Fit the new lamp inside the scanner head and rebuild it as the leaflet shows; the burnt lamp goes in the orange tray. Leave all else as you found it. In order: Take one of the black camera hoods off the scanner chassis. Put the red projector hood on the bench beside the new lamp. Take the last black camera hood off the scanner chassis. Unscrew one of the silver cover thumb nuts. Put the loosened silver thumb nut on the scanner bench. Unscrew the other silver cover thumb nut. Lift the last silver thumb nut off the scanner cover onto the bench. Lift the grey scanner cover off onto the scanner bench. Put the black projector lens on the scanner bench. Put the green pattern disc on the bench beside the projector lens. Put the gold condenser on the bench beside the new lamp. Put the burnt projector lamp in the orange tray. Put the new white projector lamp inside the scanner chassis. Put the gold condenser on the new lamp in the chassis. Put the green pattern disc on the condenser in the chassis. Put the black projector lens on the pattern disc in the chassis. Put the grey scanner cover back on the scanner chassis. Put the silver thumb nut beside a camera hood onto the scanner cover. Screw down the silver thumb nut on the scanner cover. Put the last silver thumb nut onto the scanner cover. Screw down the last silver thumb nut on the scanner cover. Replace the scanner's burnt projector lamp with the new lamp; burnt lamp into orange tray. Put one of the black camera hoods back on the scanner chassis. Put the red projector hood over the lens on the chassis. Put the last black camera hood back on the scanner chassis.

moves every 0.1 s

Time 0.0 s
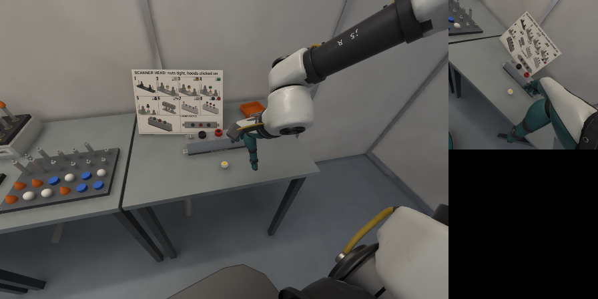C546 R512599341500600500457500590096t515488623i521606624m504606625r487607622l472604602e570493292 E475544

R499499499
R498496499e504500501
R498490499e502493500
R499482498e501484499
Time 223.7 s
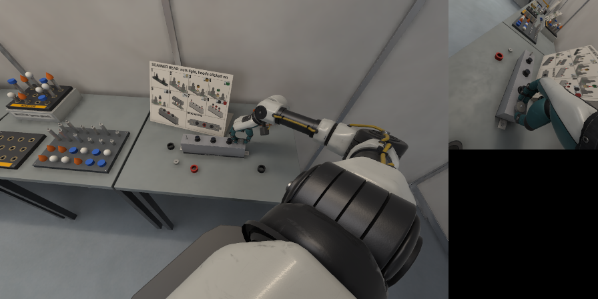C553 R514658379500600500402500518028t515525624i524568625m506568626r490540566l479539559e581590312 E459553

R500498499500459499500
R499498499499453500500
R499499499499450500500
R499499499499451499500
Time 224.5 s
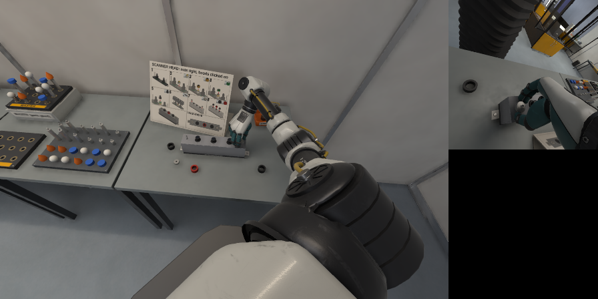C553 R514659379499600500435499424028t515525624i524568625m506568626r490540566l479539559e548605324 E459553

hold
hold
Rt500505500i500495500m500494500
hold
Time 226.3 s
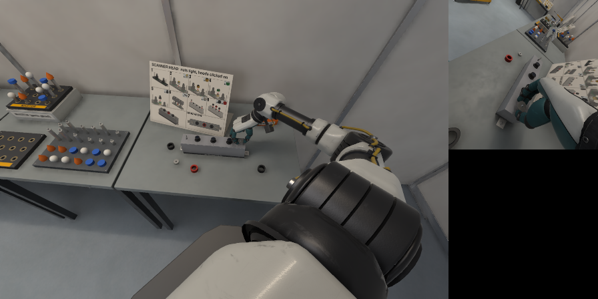C553 R514659379501600500401501512017t515531624i524562625m507563626r490541558l479540552e579593313 E459553

R499499499501534500500
R499498499500532500500t502516495r500501499l500501499
R499498499500532500500
R498498499501533501500
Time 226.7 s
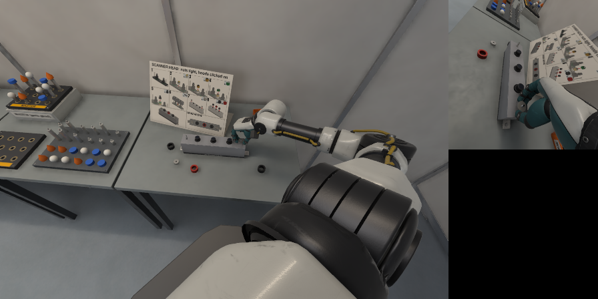C553 R514659379501600499418501557017t515530624i524562625m507563626r490542556l478541551e585590308 E459553

R498498499501535500500m499490496r499501499
R499498499501536500500
R499498500501541500500
R499498500501549500500
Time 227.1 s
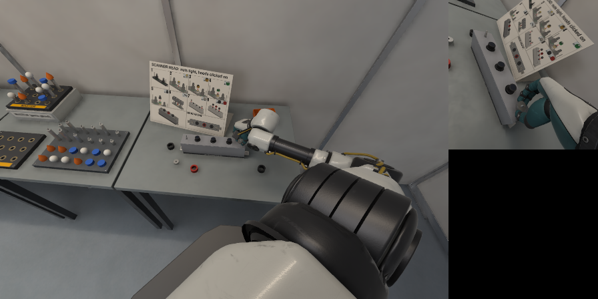C553 R514659379500600500458500591017t516530624i524562625m506563626r490542556l478542551e580604299 E459553

R499498500500556500500
R500498500500558499500
R499498499500558499500
R499498499500557499500
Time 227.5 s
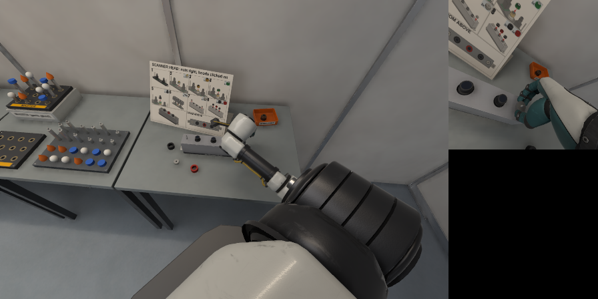C553 R514659379499600500538500593017t516530624i524562625m506562626r490542556l478542551e552626292 E459553

R500498499500557499500
R500498499500557499500
R500498499500543499500
R500497499500520499500
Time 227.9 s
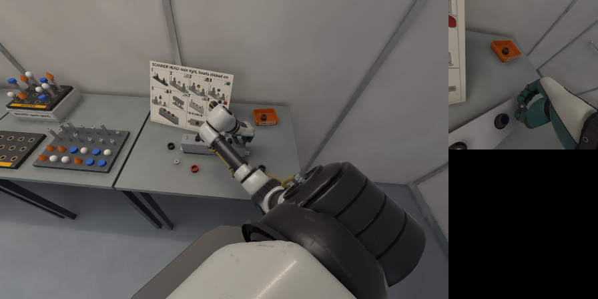C553 R515659379500600501591500541017t516530624i524562625m506562625r490542556l478542551e530628299 E459553

hold
hold
R500496498500497500500t499512497i499495499m500495498
R499495499500491500500t500503499i500498499m500498499
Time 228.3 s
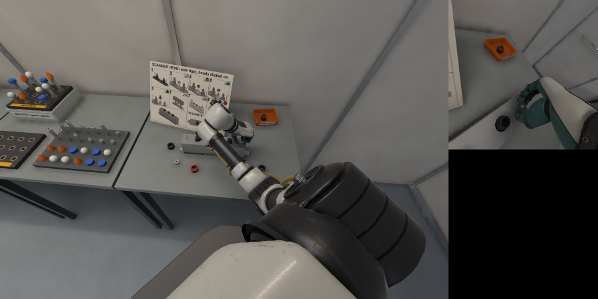C553 R514659379500600500592500539017t516530624i524562625m506562626r490542556l478542551e528627299 E459553

R500495499500474500500t500499500i500501500m500501500
R500495499500456500500t500497500i500503500m500503500
R500497498500447500500t500496500i500504500m500504500
R500498498500446500500
